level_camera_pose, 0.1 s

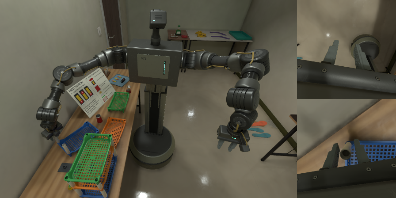R -635 840 584, -31 94 15, 43 0 90, 35. L 363 607 369, 1 100 0, -95 1 30, 36. Base. Camera 943, 1 65 76, 100 -1 0
R341710396469594515543500590035 L591652342501600500405501530036 B500500500

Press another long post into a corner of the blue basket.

R341710396469594514543501590036
